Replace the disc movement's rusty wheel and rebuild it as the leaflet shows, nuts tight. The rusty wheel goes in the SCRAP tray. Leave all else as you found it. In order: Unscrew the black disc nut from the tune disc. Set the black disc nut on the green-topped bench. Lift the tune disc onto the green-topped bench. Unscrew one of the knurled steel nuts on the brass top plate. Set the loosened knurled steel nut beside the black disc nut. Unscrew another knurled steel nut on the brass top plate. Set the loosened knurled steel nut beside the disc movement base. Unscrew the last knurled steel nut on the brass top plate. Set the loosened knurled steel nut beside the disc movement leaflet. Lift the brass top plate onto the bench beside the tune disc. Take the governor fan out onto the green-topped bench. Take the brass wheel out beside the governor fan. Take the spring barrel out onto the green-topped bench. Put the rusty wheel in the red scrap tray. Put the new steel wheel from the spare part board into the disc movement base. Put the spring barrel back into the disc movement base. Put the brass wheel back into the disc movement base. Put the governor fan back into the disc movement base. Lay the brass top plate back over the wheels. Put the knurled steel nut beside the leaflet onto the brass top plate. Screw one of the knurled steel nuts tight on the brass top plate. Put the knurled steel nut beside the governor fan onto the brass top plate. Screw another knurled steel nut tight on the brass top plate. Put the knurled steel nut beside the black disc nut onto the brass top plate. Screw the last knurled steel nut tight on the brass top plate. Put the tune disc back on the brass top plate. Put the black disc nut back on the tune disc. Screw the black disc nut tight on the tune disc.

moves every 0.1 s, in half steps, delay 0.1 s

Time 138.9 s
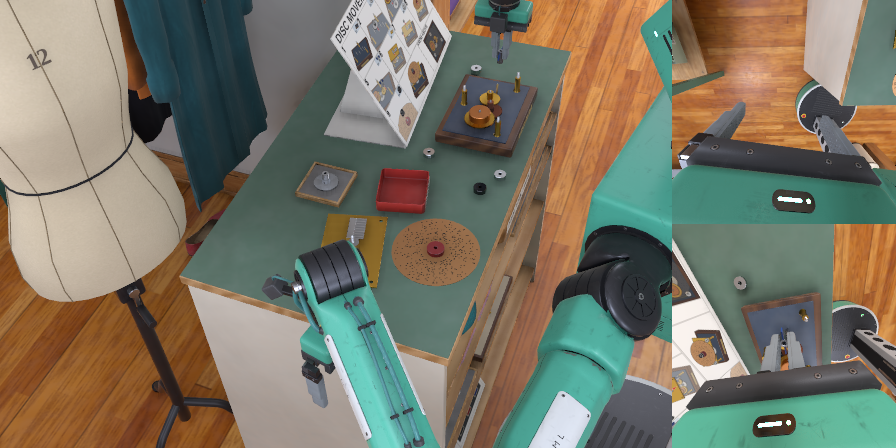C548 R562774617500600500592500461010e655712615 L478752406501600500557500582110e515737331

R519578565
R517580551
R513572533
R507560516
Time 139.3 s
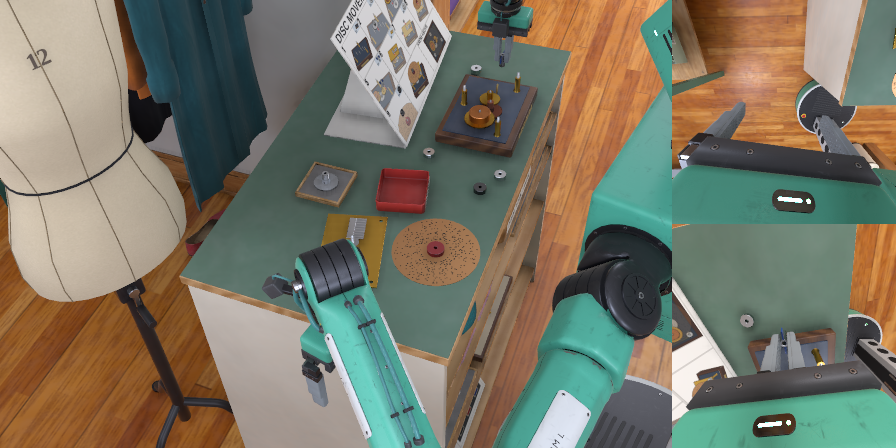C548 R565790632500600500592500461010e656717615 L478752407501600500557500582110e515737331

R503542506e489506503
R500522500
R501506499
hold
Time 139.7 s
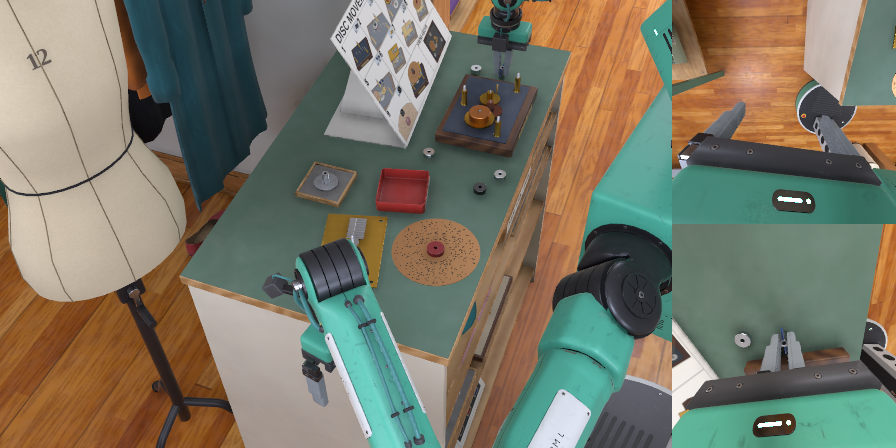C548 R566800635500600501592500461010e654719616 L478752407501600500557500582110e515737331

hold
R501504499500500500515
hold
hold
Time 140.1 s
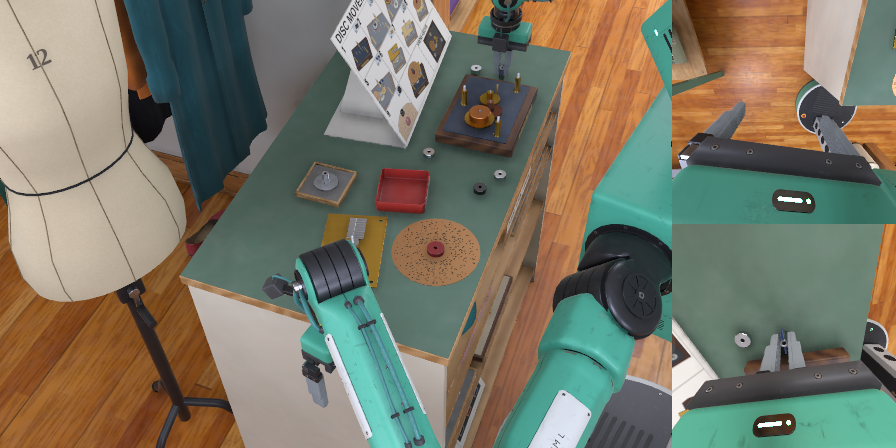C548 R566800634500600501592501461021e654720616 L478752406501600500557500582110e515737331

hold
R503494497
R501482499
R501468499
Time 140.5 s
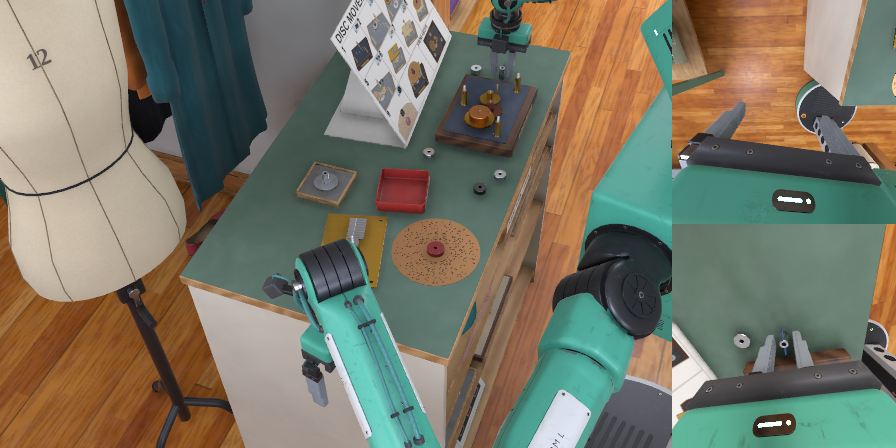C548 R566800634500600501592500461025e654720616 L478752406501600500557500582110e515737331

R501446496
R500428489
R492418472
R485422453e490470496
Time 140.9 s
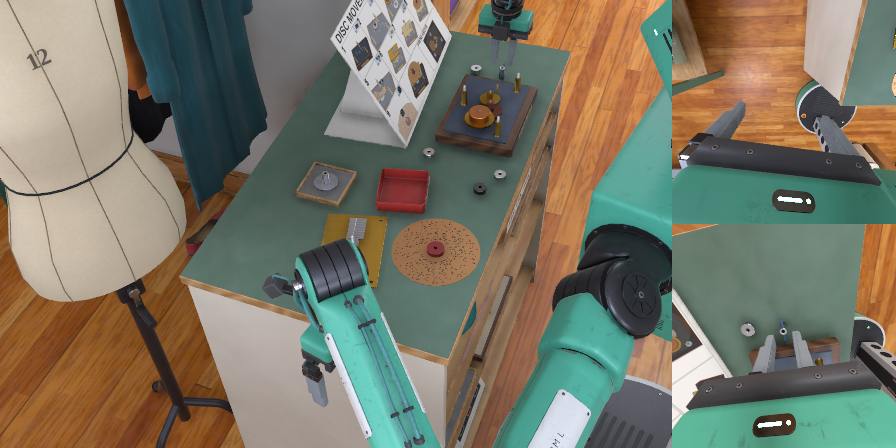C548 R566789633500600501592501461025e656717615 L478752407501600500557500582110e515737331

R476438433e480468497
R472460418e473474498
R469482409
R469498412
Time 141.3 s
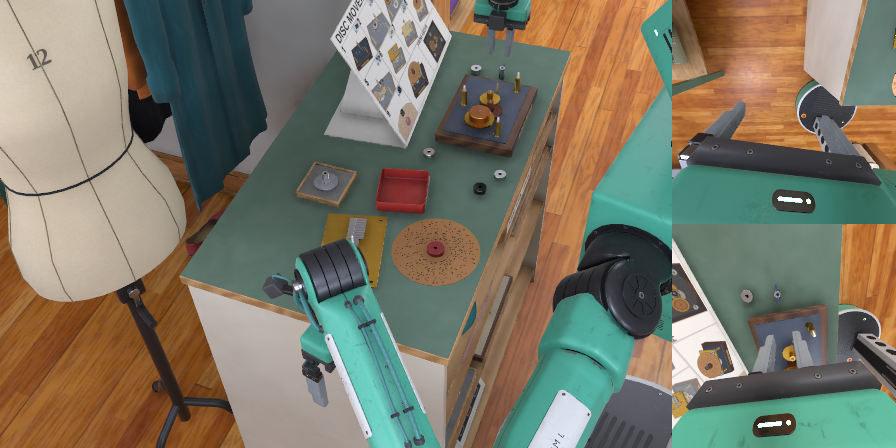C548 R561776620500600501592501461025e654711615 L478752406501600500557500582110e515737331

R479522433
R488540456
R496538479
R501524493
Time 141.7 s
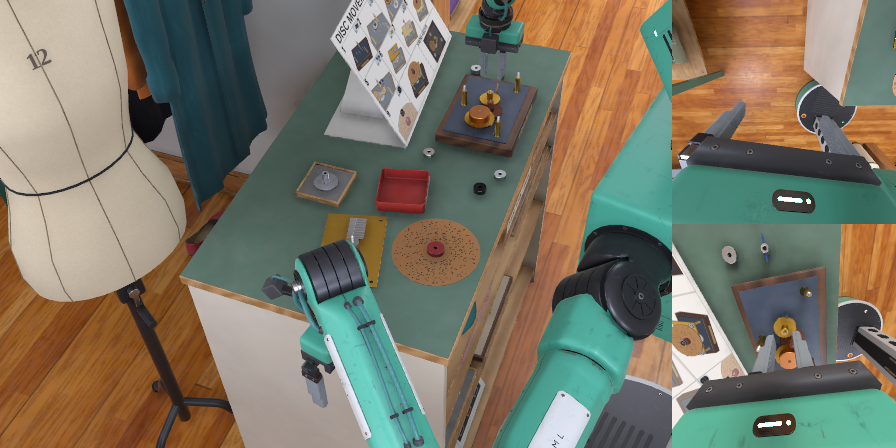C548 R555780605500600501592500461025e647710615 L478752406501600500557500582110e515737331

R503512500
hold
hold
R501498499
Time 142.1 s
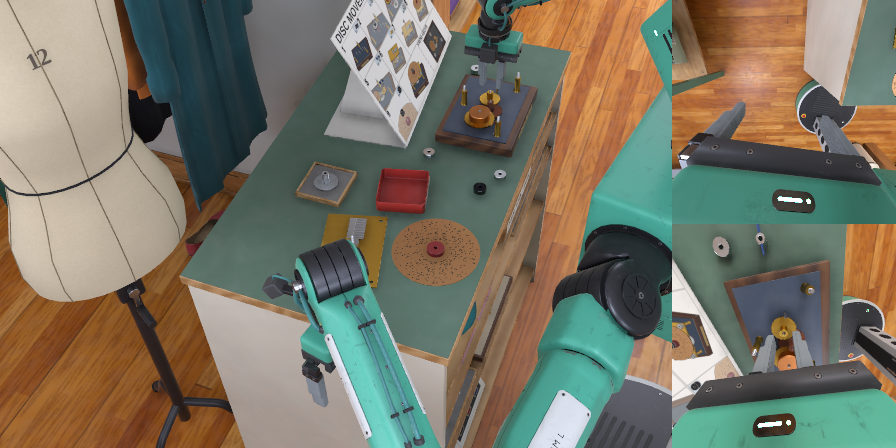C548 R555784604500600501592500461025e646712615 L478752406501600500557500582110e515737331

hold
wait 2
R503508500
R503518500
R503526500e489500500
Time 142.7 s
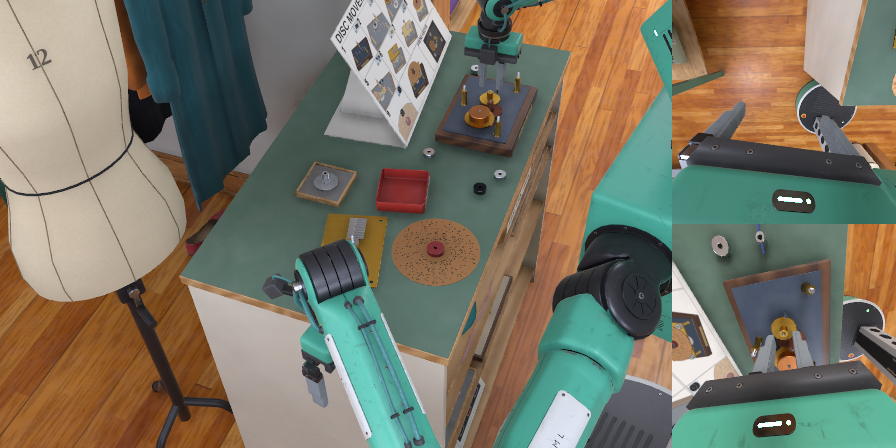C548 R555785604500600501592500461025e646712615 L478752406501600500557500582110e515737331

R500530500e487504501
R500526500e491510503
R503520500e493508501
R503510500
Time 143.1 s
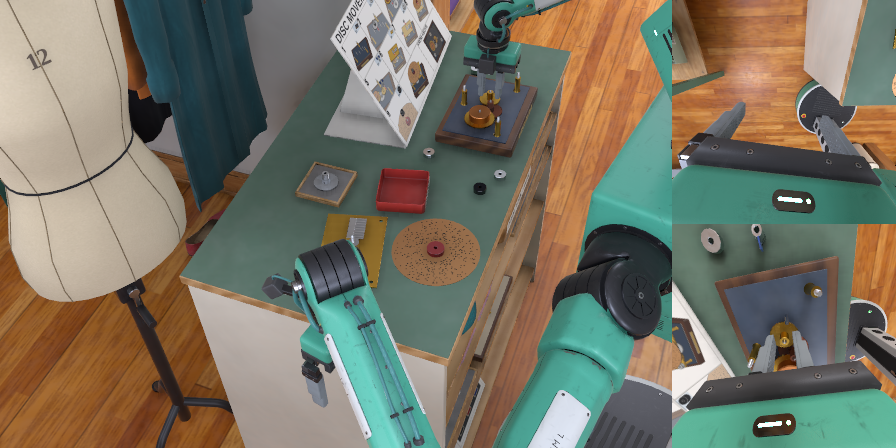C548 R555791604500600501592500461025e645713616 L478752406501600500557500582110e515737331

hold
R501498499
R503498500500500500474
hold
hold
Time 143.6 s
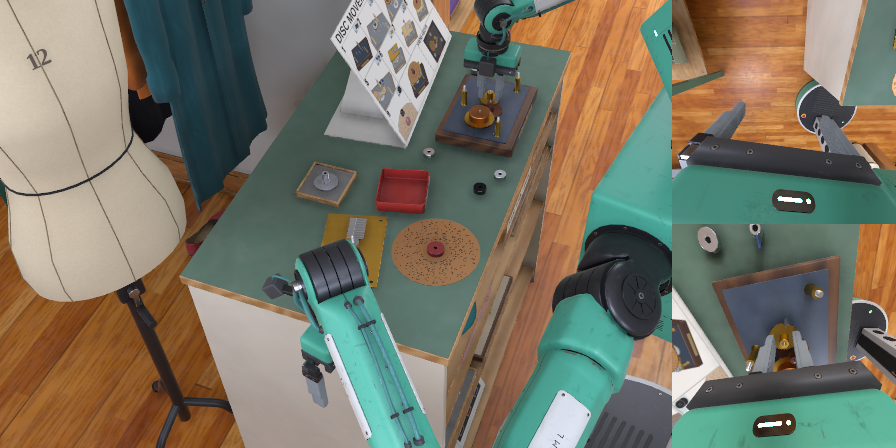C548 R555792604500600501592500461019e645714616 L478752406501600500557500582110e515737331

R501500499
hold
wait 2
R503486500
R503470500
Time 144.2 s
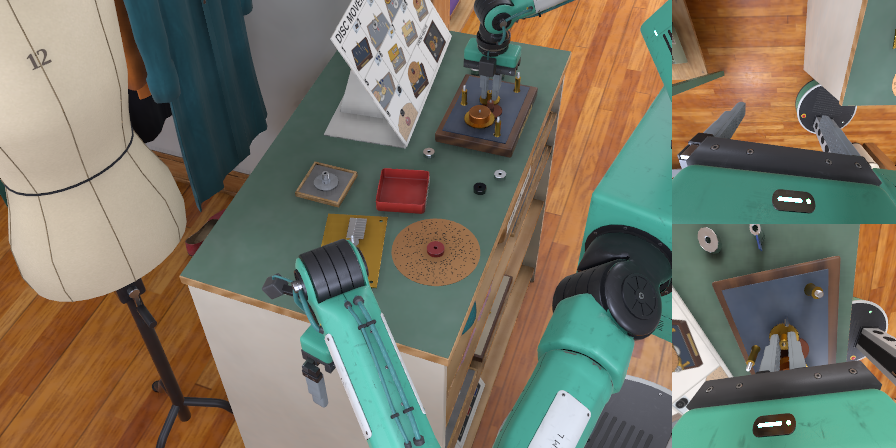C548 R555792604500600501592500461012e645714616 L478752406501600500557500582110e515737331

R501456499
R501450499
R504440501
R510432507497500500500
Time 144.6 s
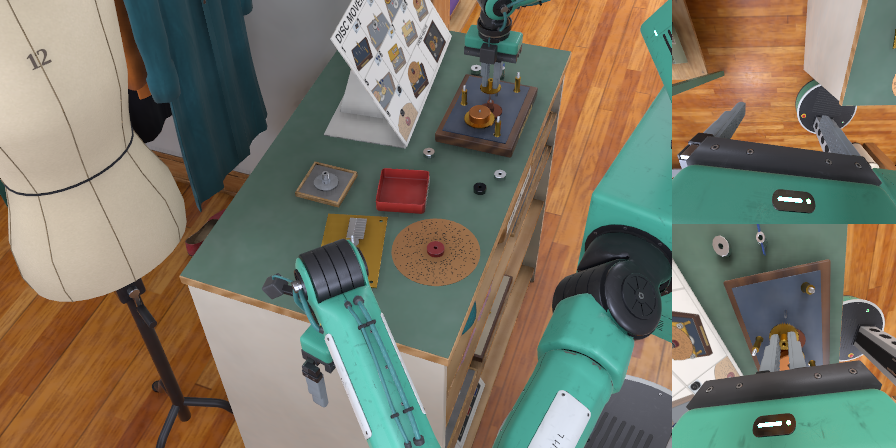C548 R555782604500600501592500461012e646711615 L478752406501600500557500582110e515737331

R527432521e530482493
R544438538
R563466556
R573500565
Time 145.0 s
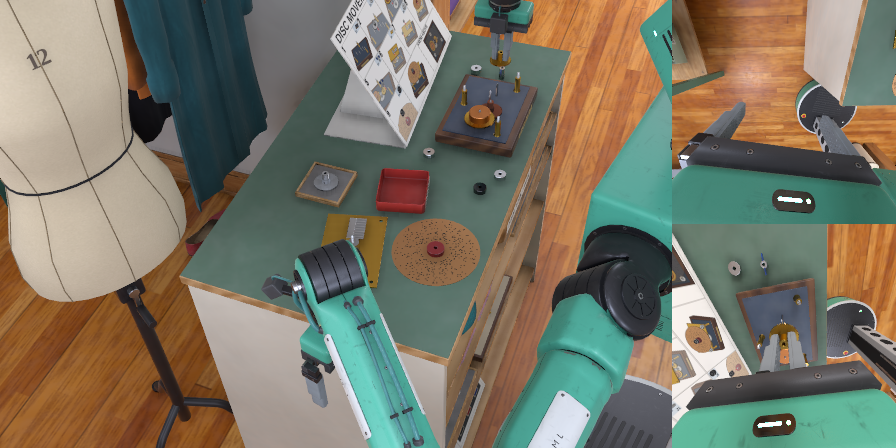C548 R562769610499600499592500461012e654709614 L478752406501600500557500582110e515737331

R572526567
R566542561
R555558547e541528493
R541570536e528520495
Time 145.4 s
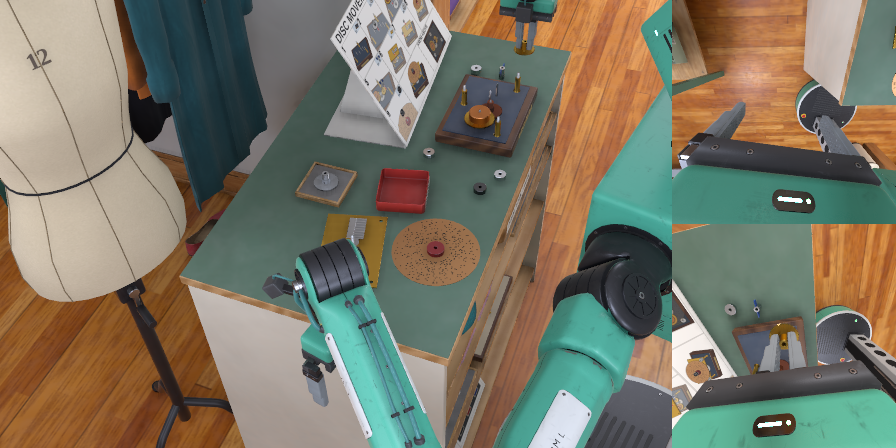C548 R577776624500600499592500461012e668717613 L478752407501600500557500582110e515737331

R525576523
R513578510
R506570503
R504558499e493520504
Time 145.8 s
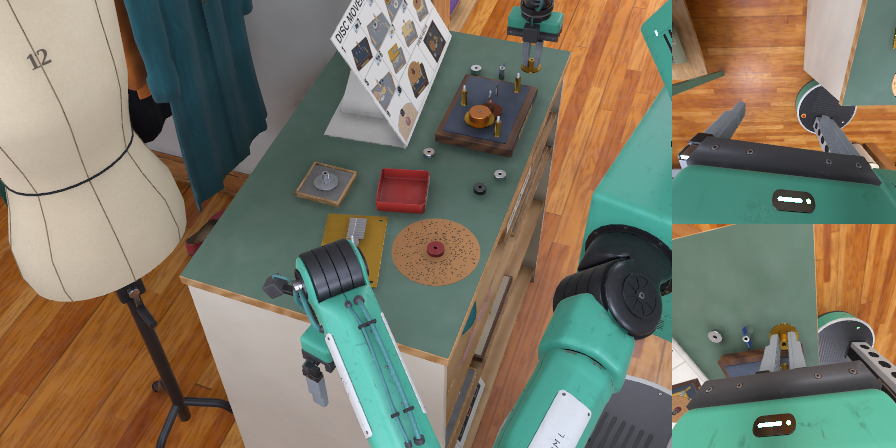C548 R581793628500600499592499461012e672721612 L478752407501600500557500582110e515737331

R503538497e497516503
R501520499e494512503
R501506499e496502501
hold
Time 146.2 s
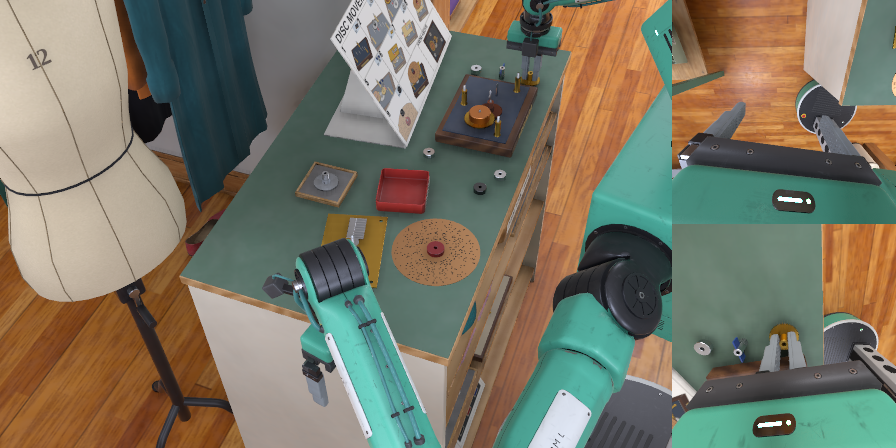C548 R581800628500600500592500461012e671725613 L478752406501600500557500582110e515737331

hold
hold
R501504499500500500514
hold
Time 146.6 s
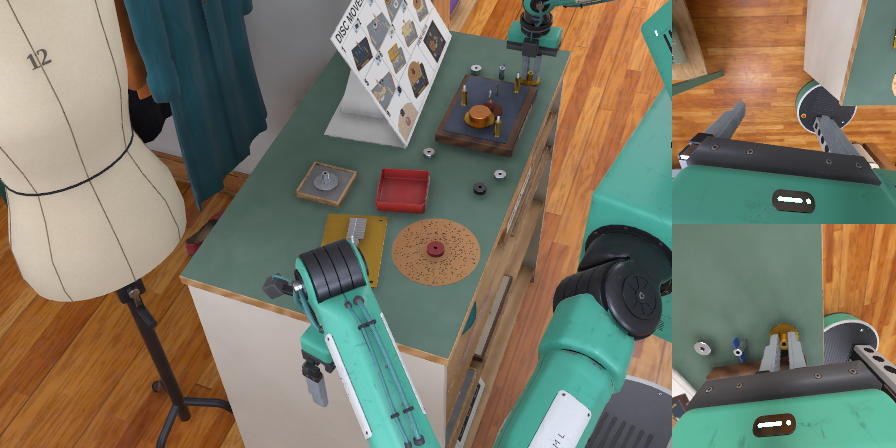C548 R581800628500600500592500461014e671725613 L478752406501600500557500582110e515737331

R501500499
hold
R501490499
R501476499
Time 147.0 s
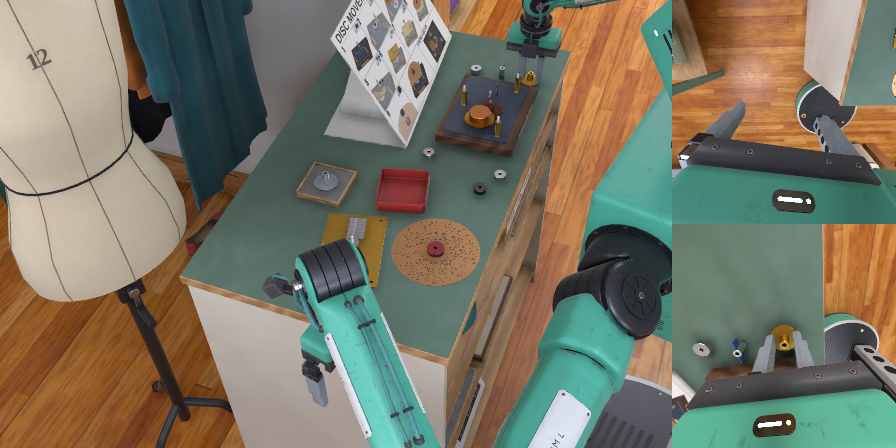C548 R581801628500600500592500461026e671725613 L478752407501600500557500582110e515737331

R501456499
R501434499
R497420494
R490410487
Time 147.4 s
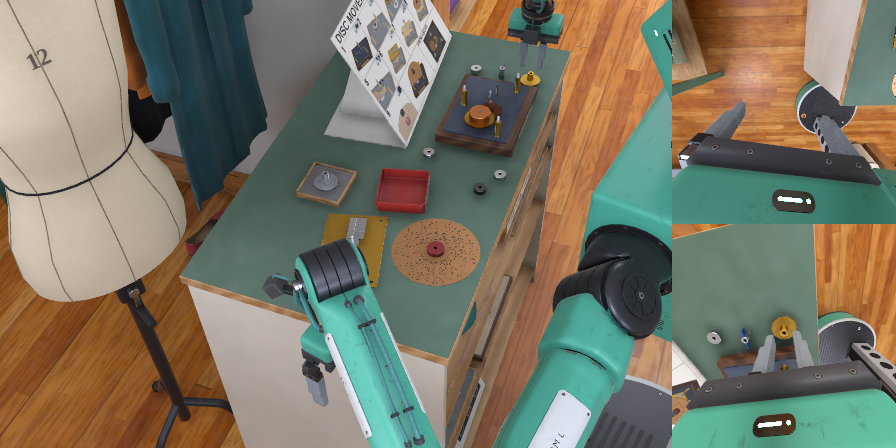C548 R581790628500600500592500461026e673724612 L478752407501600500557500582110e515737331

R478420472500500500532
R461440449e465466507
R445462433
R437486425
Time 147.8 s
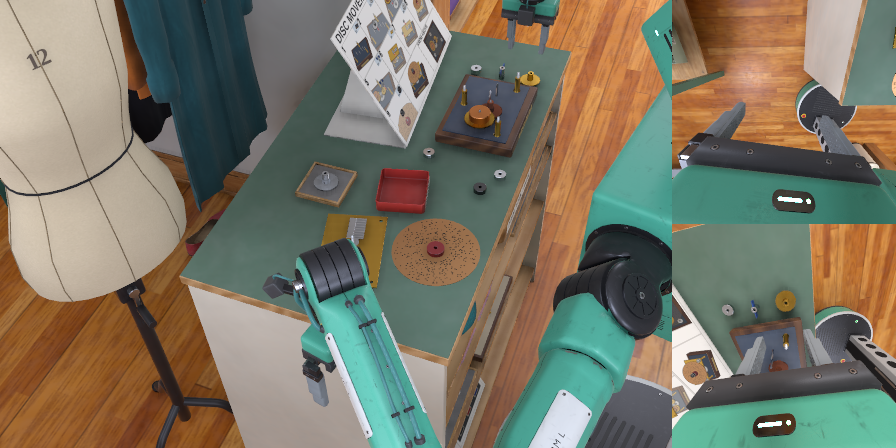C548 R574774620499600500592501461058e669719613 L478752407501600500557500582110e515737331

R434504419
R435508418
R437510419500500500500e418474505
R438514423e414472501
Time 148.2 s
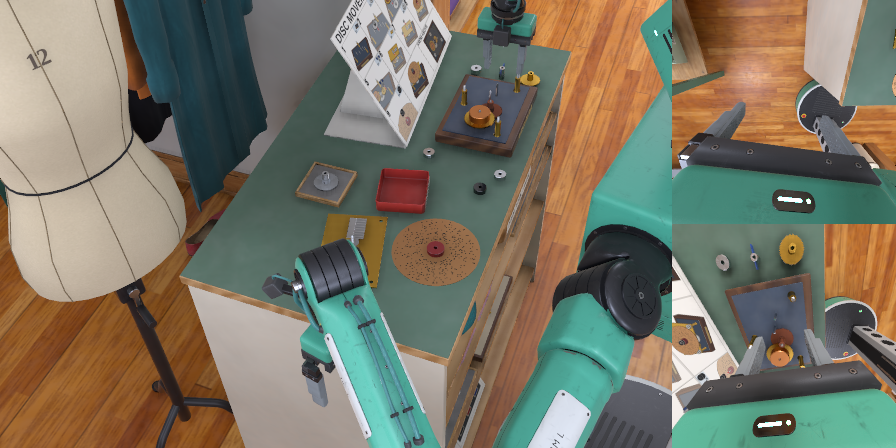C548 R560775602500600500592500461058e654713615 L478752407501600500557500582110e515737331

R444522432
R458532446
R475534466
R492528486
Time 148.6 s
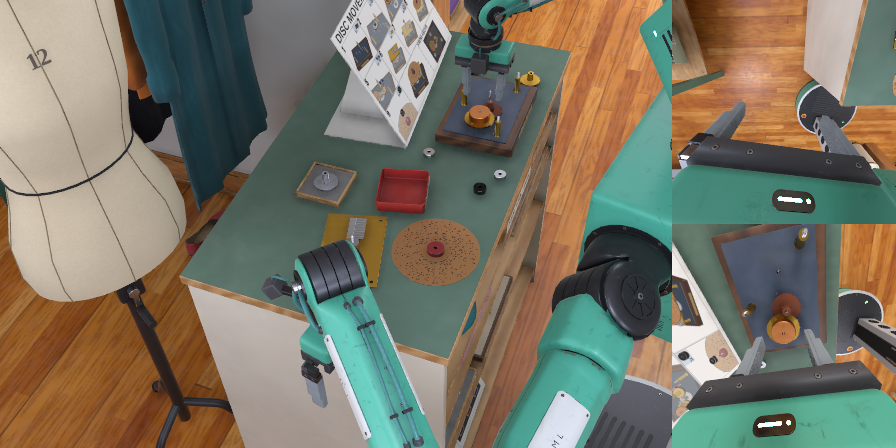C548 R548781589501600500592500461058e638710615 L477752406501600500557500582110e515737331

R500516497
R503506500
hold
hold
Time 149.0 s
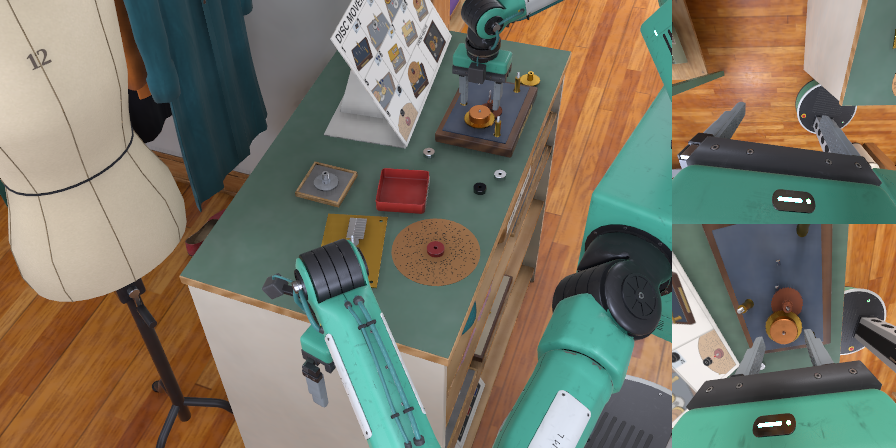C548 R547784588500600500592500461058e635711615 L478752406501600500557500582110e515737331

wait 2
R503508500
R503518500
R503526500
R503530500
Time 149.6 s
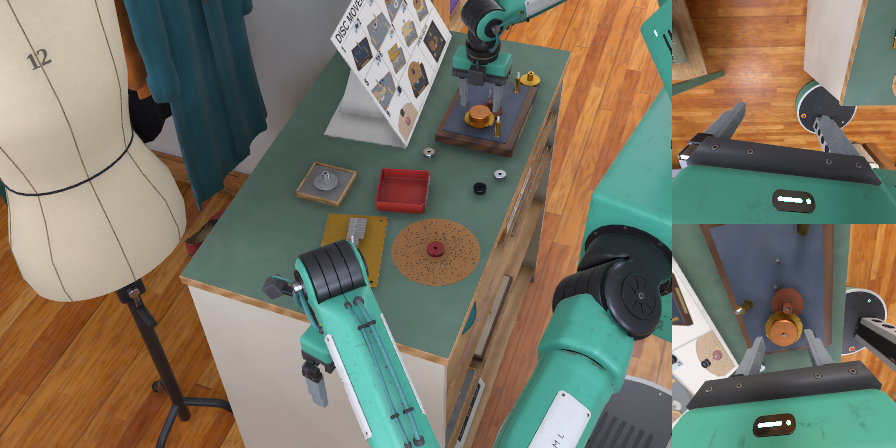C548 R547786588500600500592500461058e635712616 L478752406501600500557500582110e515737331

R504528501
R503520500
R503510500
hold
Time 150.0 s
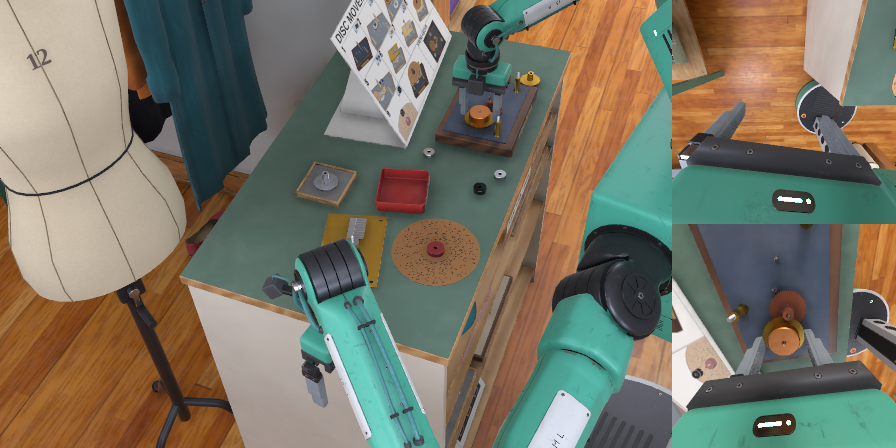C548 R547792588500600500592500461058e634715616 L478752406501600500557500582110e515737331

hold
R503498500500500500460
R503498500500500500460
R501498499500500500460
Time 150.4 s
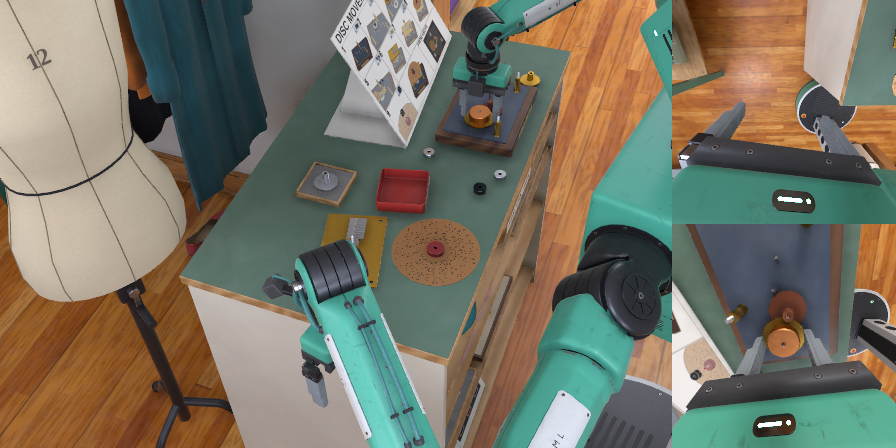C548 R548792588500600500592500461047e634715616 L478752406501600500557500582110e515737331

R501498499500500500490
R503498500500500500490
R503498500500500500490
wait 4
R501486499
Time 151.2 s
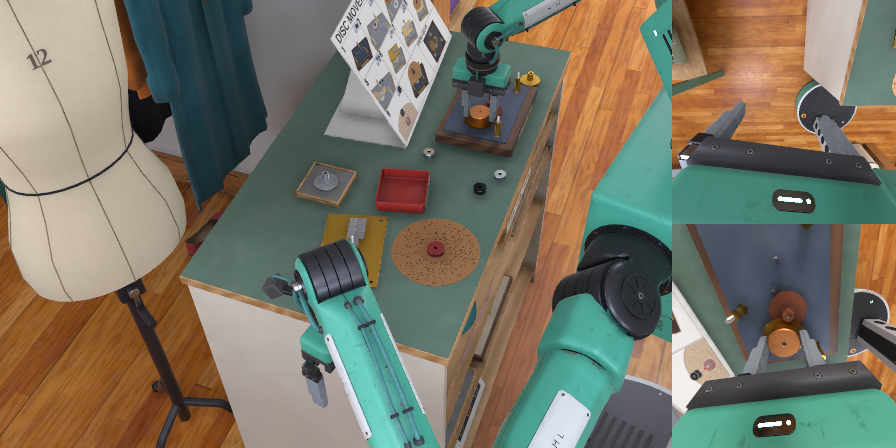C548 R548792588500600500592500461045e634715616 L478752406501600500557500582110e515737331

R501472499e500484497
R503460500e501480496
R503450500e506484497
R501442499e504480496
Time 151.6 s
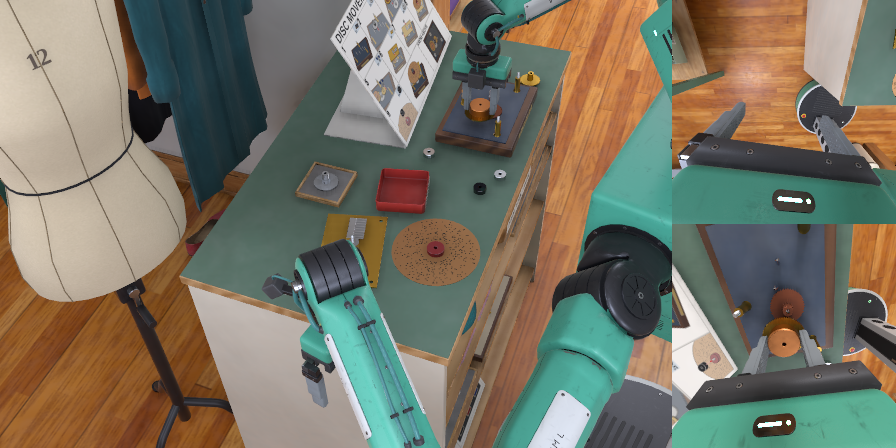C548 R547786588500600500592500461045e634712616 L478752406501600500557500582110e515737331

R499440493e500476494
R490442473e484474493
R482452450e465472490
R474490433e449482491
